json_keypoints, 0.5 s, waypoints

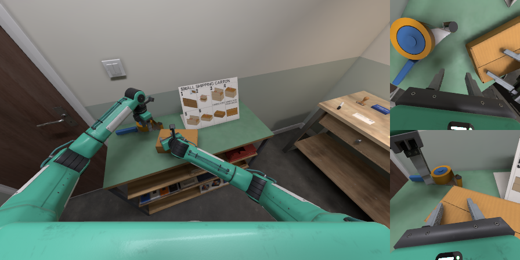R 617 170 88, 72 50 -48, 57 -83 0, 60. L 662 286 121, -6 -2 -100, -62 -78 5, 52. Base. Head 0 48. Camera 133 1 690, 67 0 -75, 0 -100 0
{"right": {"points": [530.8, 110.2, 146.5, 594.9, 202.6, 88.6, 639.9, 136.8, 88.3]}, "left": {"points": [669.0, 288.1, 241.2, 639.7, 257.2, 123.3, 684.4, 314.0, 119.6]}, "base": [0.0, 0.0, 0.000], "head": [0.000, 0.838]}

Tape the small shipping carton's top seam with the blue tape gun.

{"right": {"points": [531.6, 110.1, 139.0, 594.6, 201.8, 78.9, 639.5, 135.8, 78.3]}, "left": {"points": [672.1, 347.6, 243.8, 682.8, 307.6, 125.5, 674.8, 379.5, 122.6]}, "base": [-0.1, 0.0, 0.000]}
